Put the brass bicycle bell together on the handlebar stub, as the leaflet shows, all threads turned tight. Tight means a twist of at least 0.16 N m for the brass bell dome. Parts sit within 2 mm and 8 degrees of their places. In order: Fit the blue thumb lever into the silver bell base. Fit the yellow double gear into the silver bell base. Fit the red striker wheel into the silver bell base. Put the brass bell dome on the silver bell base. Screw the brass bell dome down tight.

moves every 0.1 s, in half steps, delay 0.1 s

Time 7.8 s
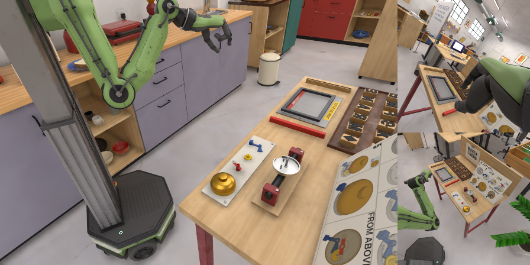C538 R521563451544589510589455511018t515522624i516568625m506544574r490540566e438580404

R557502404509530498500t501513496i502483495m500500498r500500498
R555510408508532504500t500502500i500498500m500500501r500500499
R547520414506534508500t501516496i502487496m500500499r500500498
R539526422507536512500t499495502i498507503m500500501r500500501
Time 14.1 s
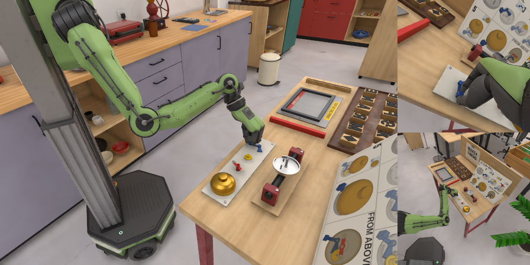C538 R542634404500600500573500431002t515533625i516557626m506544574r490540566e456601395

R500454497500510500500t502514495m500500497r500500497
R505430484500520500500m500500497
R513414467500530500500t502513496m500500497r500500497
R518408451500536500500
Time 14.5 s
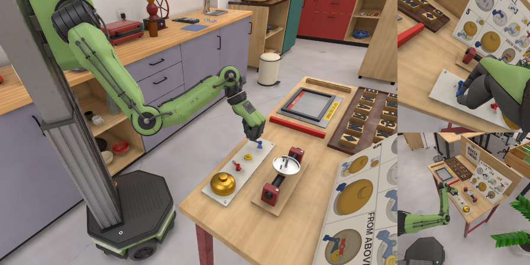C538 R542626403500600500568500426000t515535624i516557625m506544569r490540561e459599395

R521414439500536500500i503486494m500500497r500501497
R526434425500536500500
R529458413500534500500
R528480411500528500500i501487495m500500497r500501498
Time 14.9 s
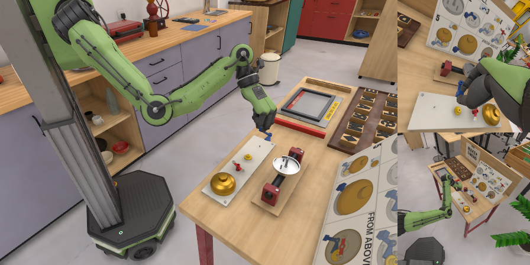C538 R547609391500600500547500412001t515535624i517557625m506544566r490541558e469589393

R523496422498520501500
R516506442500512500500
R509510463499508498500
R504508482
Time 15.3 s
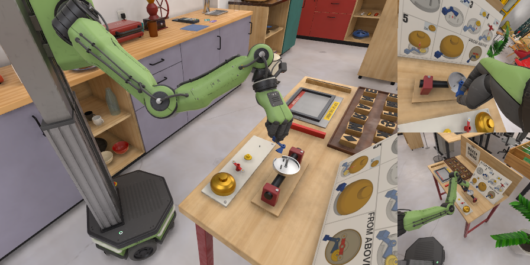C538 R552607375499600500532501405001t515535624i516557625m506544564r490542556e474582390

R501504494
hold
hold
hold
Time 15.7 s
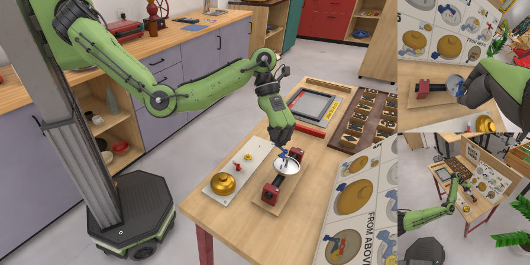C538 R553608373500600500531500405001t515535624i516557625m506544563r490542556e474581389

hold
R501504504500498500500
R502510509501496502500
R502520506
R501528502500498500500
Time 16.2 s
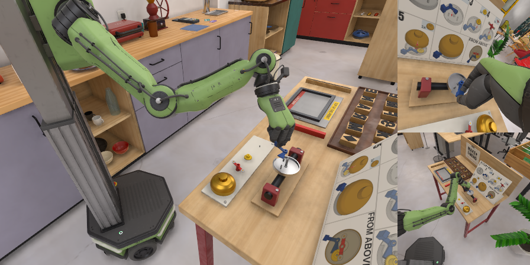C538 R553609374500600500532500405001t515535624i516557625m506544563r490542556e474582390

R498528501
R498520501
R500512500
R501508502
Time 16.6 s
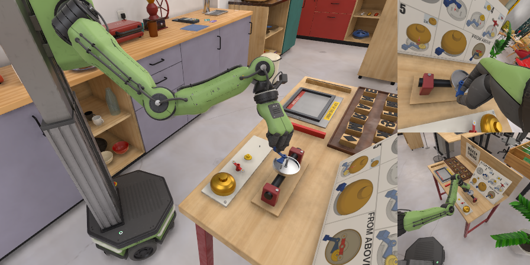C538 R553615374500600500533500406001t515535624i516557625m506544563r490542556e472583390

R500506500
hold
R502502499500498500500t500514496m500501499r500501500
R501500502
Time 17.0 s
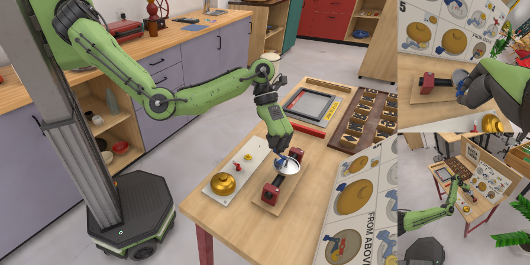C538 R553616374500600500533500406001t515535624i516557625m506544563r490542556e472584390

R501500504500498500500
R498500504500500500500
R496502501500502500500
R496502498
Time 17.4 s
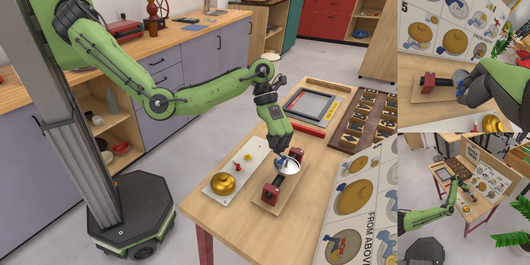C538 R553616374500600500533500406001t515536624i516557625m506545563r490543556e472584390

R500500497
R503500498
R502502499
R500504503500498500500
